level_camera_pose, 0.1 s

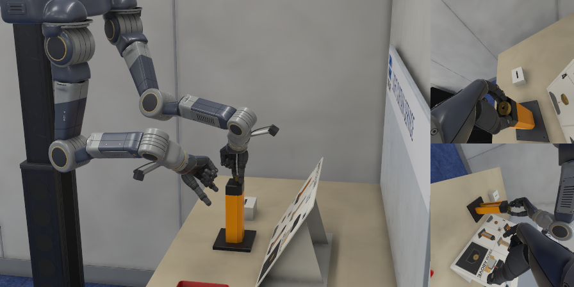R -19 609 1564, 63 77 -12, 19 0 98, 60, tips 15 -4 125, 15 98 125, 6 43 74, -10 41 66, -22 39 60. L 66 649 1812, 0 100 1, 17 0 -98, 32, tips 15 -23 124, 24 -70 125, 6 -70 125, -10 -41 66, -22 -39 59. Base. Camera 871, 0 29 96, 100 1 0
R495652641563577488519500598060t500500500i500500500m500500500r500500500l500500500 L516662703500600501517500402032t500500500i500500500m500500500r500500500l500500500 B500500500

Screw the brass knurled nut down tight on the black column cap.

Rl500500499 L516662703500600500517500401021t500495500i500506500m500505500l500500499
